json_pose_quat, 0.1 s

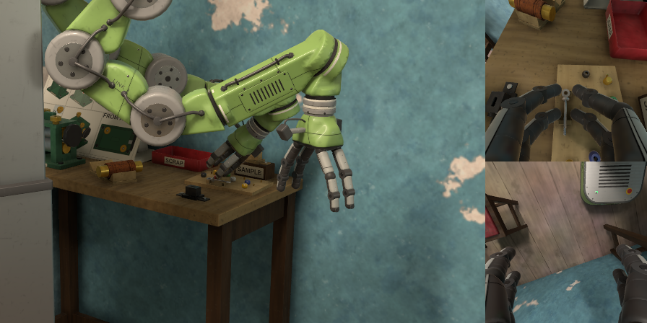R 347 -371 981, 0 0 -100, 0 100 0, 126, tips 18 -74 147, 18 74 147, -18 74 147, -18 -74 147. L 539 203 872, -29 61 -74, 91 42 0, 13, tips 18 15 146, 18 -14 146, -18 -14 146, -18 14 146. Base. Camera -628 -1428 1395, 59 77 -24, 80 -60 3
{"right": {"position": [0.347, -0.371, 0.981], "rotation": [0.000, 0.000, -1.000, 0.000], "gripper": 0.126, "thumb": [0.018, -0.074, 0.147], "index": [0.018, 0.074, 0.147], "middle": [-0.018, 0.074, 0.147], "ring": [-0.018, -0.074, 0.147]}, "left": {"position": [0.539, 0.203, 0.872], "rotation": [0.305, -0.501, -0.787, -0.192], "gripper": 0.013, "thumb": [0.018, 0.015, 0.146], "index": [0.018, -0.014, 0.146], "middle": [-0.018, -0.014, 0.146], "ring": [-0.018, 0.014, 0.146]}, "base": [0.000, 0.000, 0.000]}

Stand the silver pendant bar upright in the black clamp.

{"left": {"position": [0.540, 0.203, 0.860], "rotation": [0.302, -0.502, -0.787, -0.192], "gripper": 0.015, "thumb": [0.018, 0.016, 0.147], "index": [0.018, -0.015, 0.147], "middle": [-0.018, -0.015, 0.147], "ring": [-0.018, 0.015, 0.147]}}
